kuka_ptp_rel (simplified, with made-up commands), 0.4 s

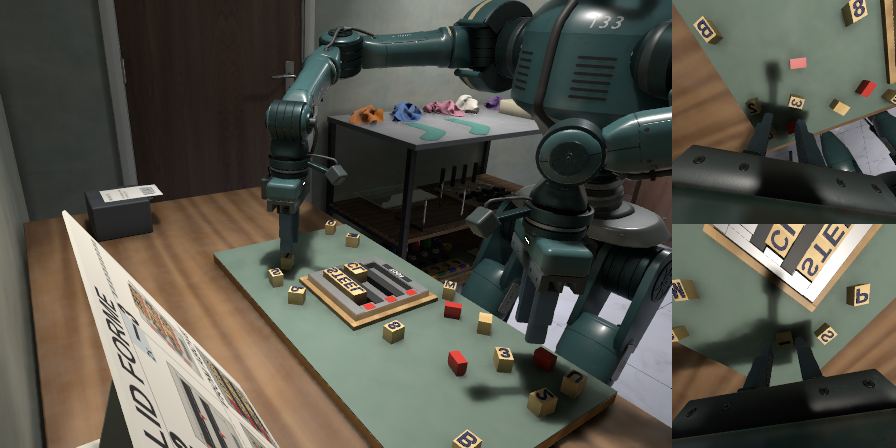R joints 86 28 -105 75 -89 73 -93, 540 -164 73, 0 -1 -100, 64 77 -1, 32. L joints 96 54 -113 113 -94 72 23, 413 234 104, 0 0 -100, -58 -81 0, 32. Torso joints 438. Base. Camera 868 521 423, -48 -79 -39, -86 51 4

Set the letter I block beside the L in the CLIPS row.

R: PTP_REL {A1 -1.76, A2 -0.77, A3 -0.39, A4 -1.66, A5 -0.76, A6 -1.52, A7 -0.54}
